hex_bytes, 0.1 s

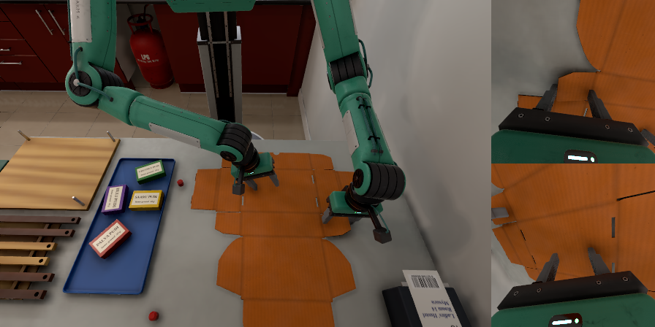R 58 591 348, 41 91 -1, -91 41 3, 59. L 255 596 238, -5 100 1, -100 -5 2, 61. Base. Camera 619, 0 81 58, 100 0 0

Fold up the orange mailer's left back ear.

8008008008008008007497FF88A7A180080080074F7FF801803
